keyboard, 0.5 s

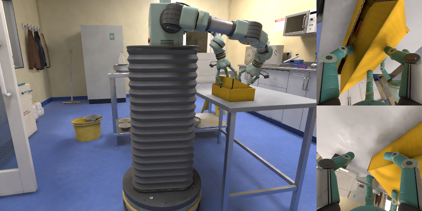R 592 179 1292, -11 82 56, -98 2 -22, 79, tips 0 -48 147, 41 24 146, -41 24 147. L 454 152 1249, 38 92 6, 30 -19 93, 81, tips 0 48 147, 42 -25 147, -43 -23 146. Base. Camera 1071, 0 25 97, 100 1 0

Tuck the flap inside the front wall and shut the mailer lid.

R> d2 e1 z3 index 0 1 1 L> a6 f6 s1 k1 j8 x15 index -1 2 -1 middle 3 -2 0
